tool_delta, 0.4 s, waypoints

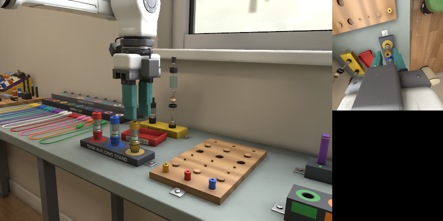R -59 131 548, 0 100 -1, -62 0 -79, 34. Base. Camera 246, 0 23 97, 100 -2 0

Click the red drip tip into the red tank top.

R594515512500499399491 B500500500
